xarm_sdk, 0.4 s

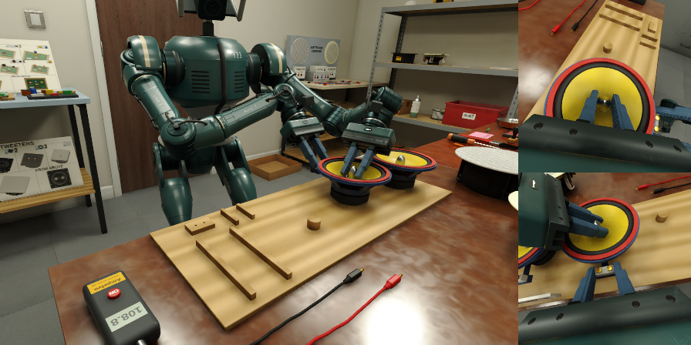R 485 130 74, 73 14 -67, 18 -98 0, 33. L 584 144 77, 25 -65 -72, -94 -34 -2, 25. Base. Camera 1054 -372 332, -81 46 -37, 48 88 4
right.set_servo_cartesian([484.8, 130.1, 74.1, -179.7, -47.7, 10.2])
right.set_gripper_position(254)
left.set_servo_cartesian([584.3, 144.3, 77.2, -178.0, -44.2, -71.5])
left.set_gripper_position(192)
base.move(0.0, 0.0, 0.0)

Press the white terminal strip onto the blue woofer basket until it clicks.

right.set_servo_cartesian([486.6, 131.3, 58.6, -180.0, -47.2, 10.3])
right.set_gripper_position(177)
left.set_servo_cartesian([582.5, 142.0, 39.4, -180.0, -41.9, -70.5])
left.set_gripper_position(118)
base.move(-0.1, 0.1, 0.0)
